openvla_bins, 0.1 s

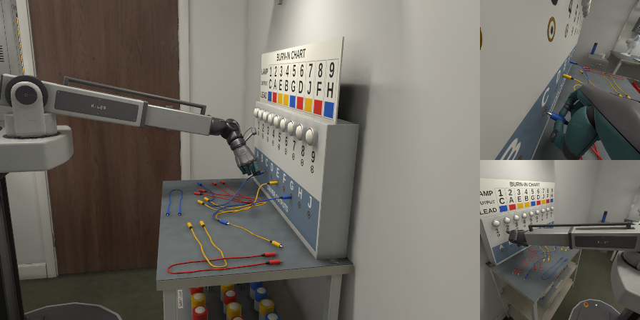R 75 63 1398, 44 85 27, 14 23 -96, 0, tips 19 38 104, 19 58 104, 7 32 70, -8 29 63, -17 31 56. Base. Camera 469, 2 -97 -23

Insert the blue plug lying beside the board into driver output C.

129 128 128 128 128 128 0 128 128 128 128 127 127 128 128 128 128 128 128 128 128 128 128 128 128
